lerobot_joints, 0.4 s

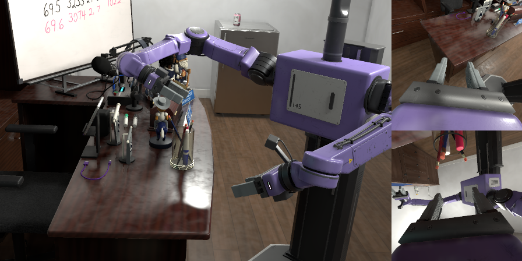R joints 139 69 32 85 118 132 19, 412 -338 250, -42 80 -43, -87 -49 -7, 70. L joints 105 27 51 52 25 -79 108, 661 117 183, 3 -85 -53, -100 -4 0, 46. Torso joints 659. Camera 1464 653 690, -70 -61 -36, -67 74 5
{"right_j1.pos": 139.0, "right_j2.pos": 69.4, "right_j3.pos": 31.8, "right_j4.pos": 85.0, "right_j5.pos": 118.5, "right_j6.pos": 132.5, "right_j7.pos": 19.0, "right_grip.pos": 75, "left_j1.pos": 105.3, "left_j2.pos": 27.3, "left_j3.pos": 50.8, "left_j4.pos": 52.3, "left_j5.pos": 25.2, "left_j6.pos": -79.0, "left_j7.pos": 108.0, "left_grip.pos": 49, "t1.pos": 658.9}

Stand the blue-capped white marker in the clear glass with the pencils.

{"right_j1.pos": 139.1, "right_j2.pos": 69.0, "right_j3.pos": 31.8, "right_j4.pos": 84.3, "right_j5.pos": 117.9, "right_j6.pos": 134.0, "right_j7.pos": 18.0, "right_grip.pos": 75, "left_j1.pos": 105.3, "left_j2.pos": 27.3, "left_j3.pos": 50.8, "left_j4.pos": 52.3, "left_j5.pos": 25.2, "left_j6.pos": -79.0, "left_j7.pos": 108.0, "left_grip.pos": 49, "t1.pos": 658.9}
